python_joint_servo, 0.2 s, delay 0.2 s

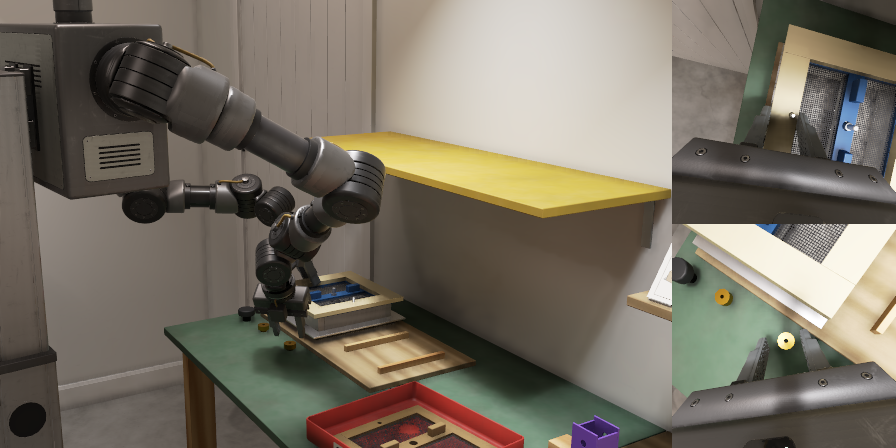R joints 62 17 -119 96 -23 -43 -74, 453 -41 805, 37 31 -88, 65 -76 0, 44. L joints 33 11 -37 72 -38 -65 -114, 629 130 847, 44 -5 -90, -11 -99 0, 36. Torso joints 876. Base. Camera -462 -1445 1456, 58 78 -24, 80 -60 0
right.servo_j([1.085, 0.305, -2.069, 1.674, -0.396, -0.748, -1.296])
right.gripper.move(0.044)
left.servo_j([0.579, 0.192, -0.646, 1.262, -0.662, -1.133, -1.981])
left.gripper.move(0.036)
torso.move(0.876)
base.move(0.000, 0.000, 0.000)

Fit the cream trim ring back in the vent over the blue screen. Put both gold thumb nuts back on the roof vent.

left.servo_j([0.580, 0.192, -0.650, 1.259, -0.658, -1.129, -1.982])
left.gripper.move(0.051)
